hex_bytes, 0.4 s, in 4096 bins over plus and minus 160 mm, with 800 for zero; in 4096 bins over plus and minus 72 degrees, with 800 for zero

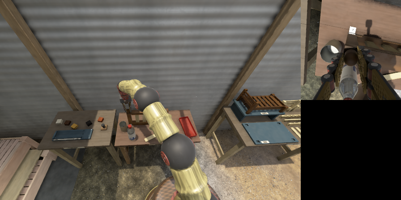R -197 845 669, 0 100 0, 96 0 29, 27. Camera 1082, 0 73 68, 100 0 0

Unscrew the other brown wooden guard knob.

8048007FE80480299DB5D
